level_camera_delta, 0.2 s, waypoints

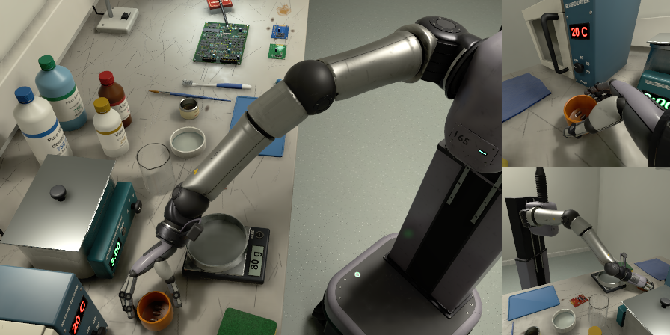R -176 785 333, 18 62 -77, -97 0 -22, 70, tips 13 -1 105, 18 80 105, 3 81 105, -10 82 102. Camera 1671, 0 77 64, 100 0 0

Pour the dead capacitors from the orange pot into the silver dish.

R501505496500500500502t500498499i500501500m500500500r500500500
